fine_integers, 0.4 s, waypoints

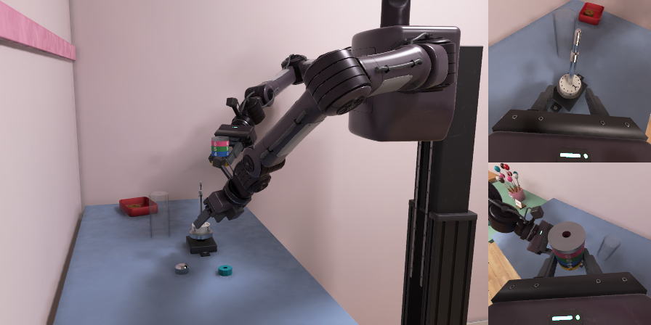R 491 -98 226, 50 65 -58, 79 -61 0, 47. L 530 4 82, 48 -55 -69, -76 -66 0, 62. Base. Camera 577 1167 452, -12 -98 -18, -99 12 1
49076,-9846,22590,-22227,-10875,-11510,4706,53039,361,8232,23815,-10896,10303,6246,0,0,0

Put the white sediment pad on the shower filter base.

52924,-4681,22573,-22219,-10938,-11566,3751,51449,5486,9739,25789,-9744,9107,5046,1,3,-2
